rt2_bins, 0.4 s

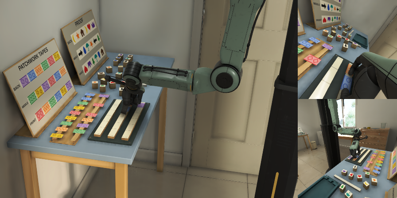R 538 -53 816, 18 4 -98, 24 -97 0, 26, tips 22 24 128, 22 87 130, 8 53 86, -13 49 76. Base. Camera -183 1212 1565, 40 -81 -43, -89 -45 3

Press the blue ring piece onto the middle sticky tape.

0 128 128 134 123 133 128 195 128 128 128 128 128 128 128 128 128 128 128 128 128 128 128
